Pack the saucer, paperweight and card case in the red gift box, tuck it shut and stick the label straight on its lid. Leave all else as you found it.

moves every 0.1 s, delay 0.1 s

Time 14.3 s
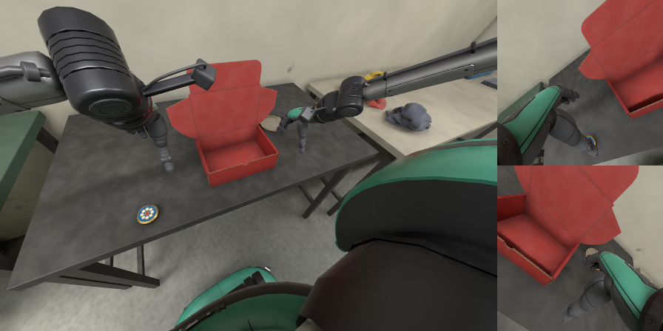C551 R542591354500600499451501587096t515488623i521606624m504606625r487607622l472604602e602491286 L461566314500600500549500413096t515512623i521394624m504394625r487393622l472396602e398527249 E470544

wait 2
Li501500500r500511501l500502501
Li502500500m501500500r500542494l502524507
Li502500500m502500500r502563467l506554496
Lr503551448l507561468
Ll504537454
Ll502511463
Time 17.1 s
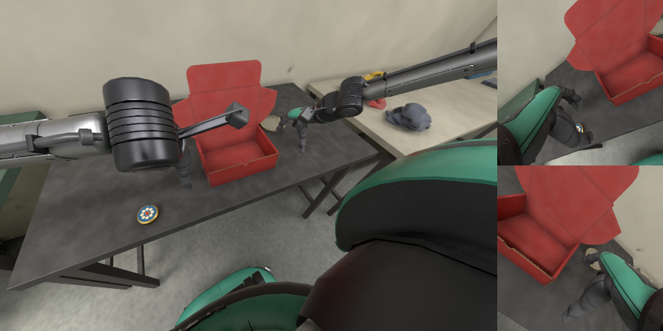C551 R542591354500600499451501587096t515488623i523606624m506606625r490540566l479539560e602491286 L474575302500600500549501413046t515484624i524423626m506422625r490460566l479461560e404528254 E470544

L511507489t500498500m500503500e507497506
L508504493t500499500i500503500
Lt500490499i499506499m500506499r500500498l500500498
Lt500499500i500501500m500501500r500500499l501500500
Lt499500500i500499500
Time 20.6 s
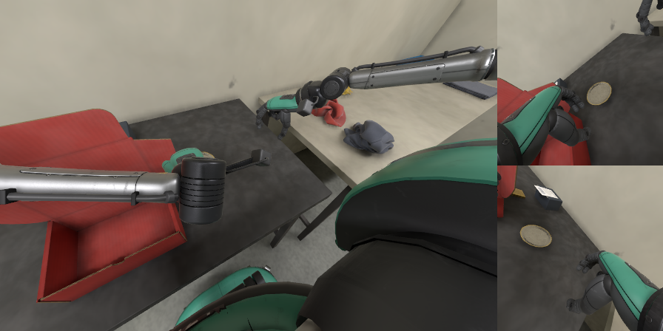C551 R521585357488599505417487554055t515511624i524580626m506582625r490540566l479539560e610513294 L478587309489598519549522416040t515481624i524426625m506426625r490460566l478461560e413530262 E470544

R472503502504483505500t500503500m500496500 L500510512507500504500
R471505501503483506500t500500499i500499500m500499500 L499509512507500504500e509500506
R471507501502483507500t500508499i500495499m500497499r500500499l500500499 L499509511507501504500
R468508501501483507500t500502500i500499500m500499500r500500499l500499500 L499508512507501504500
R464509500501483506500t500505500i500498500m500497500l500500499 L499508512507501504500
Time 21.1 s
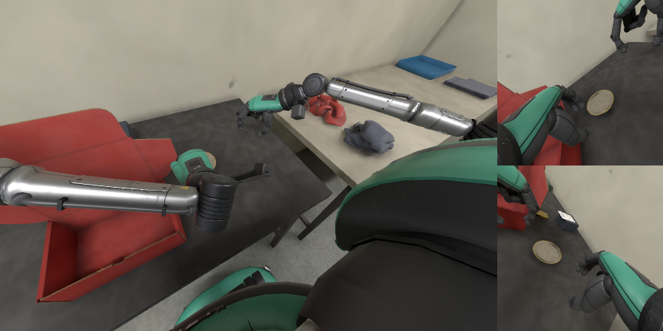C551 R505587357475597505406475523046t515516624i524576625m506578625r490540566l479539559e604552301 L477592316482593533546537419040t515481624i524426625m506426625r490460566l478461560e417531264 E470544

R461510498501482505500t500498500i500502500m500500501r500500501l500500501 L498508511508501504500
R460511498501482505500t500499500m500501500r500500501 L498508511508501504500
R459512497500483505500 L498508512507501504500
R458512497500483505500l501500500 L499507512507501504500
R457513497500482505500 L498506512507500504500e510501505
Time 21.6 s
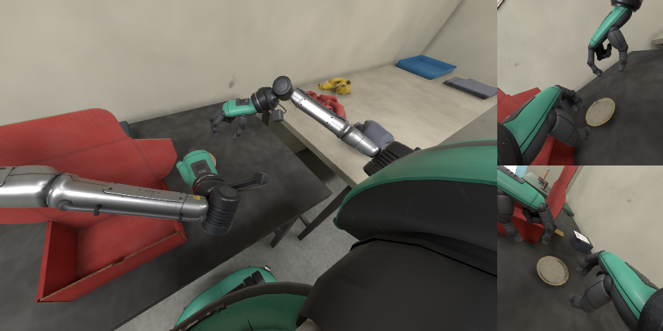C551 R483593356466594495407466491047t515516624i524577625m506578625r490540567l478539560e581571310 L476596323476586545541551425040t515481624i524426625m506426625r490460566l478461560e422533267 E470544

R455513497500482504500 L497506512507500505500
R454514497499483503500 L496505513507500505500
R455514498499483503500 L495505513507499504500e505511502
R462512498500486503500 L495504512506499503500e502514500
R472509498500489502500 L495503510505499503500e502512500
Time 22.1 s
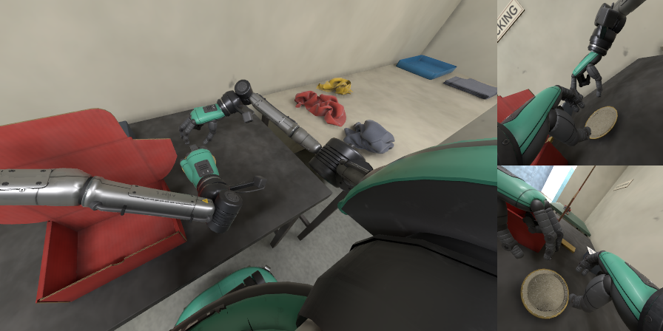C551 R459600354463591482418459461047t515516624i524577625m506578625r490540567l479539560e551573317 L474599331469577556537564433040t515481624i524426625m506426625r490460566l478461560e426537268 E470544

R486505499500494501500 L497501505e502506500
R496501499 L500500501e501502500
L501499500501500500500e500501500
R501500500
hold
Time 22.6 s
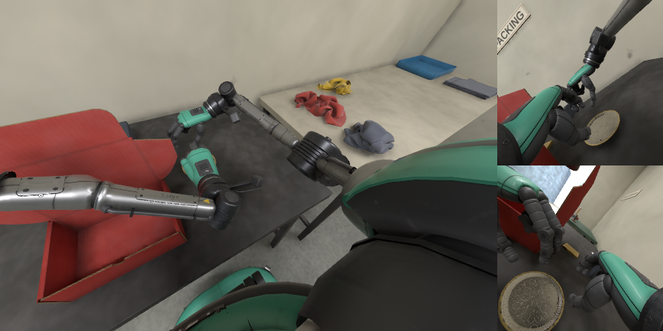C551 R453601354463591479421458455047t515516624i524577625m506578625r490540567l479539560e545572318 L473599333467574559536567436040t515481624i524426625m506426625r490460566l478461560e426539269 E470544

R499501500
R498509498
R496518496 L500500500e497506498
R496519497 Le496509497
R497515499 L499500500e496509497
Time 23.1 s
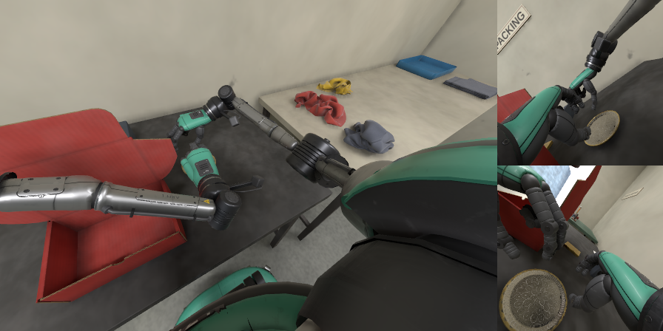C551 R452607353463591479421458455047t515516624i524577625m506578625r490540567l479539560e544574316 L473599333467574559537567436040t515481624i524426625m506426625r490460566l478461560e425541268 E470544

R498511500 Le496508497
R499509501 L500500500
R500507501 L499501501e497508497
R500507501 L498504503e496512496
R499505500t500498501 L496508506e496515495
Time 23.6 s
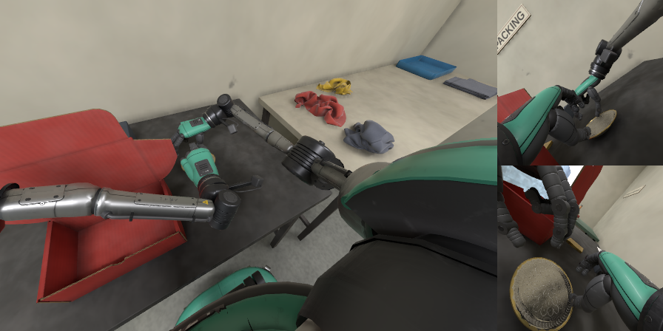C551 R451612353463591480421458455045t515518624i524577625m506578625r490540567l479539560e541574316 L473600334467574559537567436040t515481624i524426625m506426625r490460566l478461560e423546266 E470544

L495511509e496518494
Rt501496501 L494513510e497520493
R500503500 L494513510e498519493
Rt501495501 L494512510e499513495
L494512509
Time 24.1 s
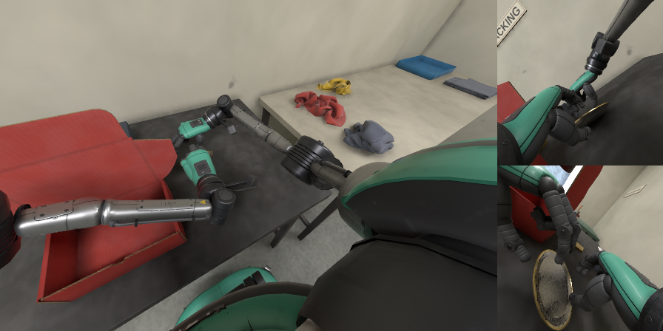C551 R451612354463591480421458455045t515518624i524577625m506578625r490540567l479539560e541574316 L470606339467574558537567436040t515481624i524426625m506426625r490460566l478461560e422555263 E470544

L496508505
Rt501494500 L499502502
hold
Rt500493500
Lt500497500i500503500m500503500
Rt500493500 Lt500495500i500505500m500505500
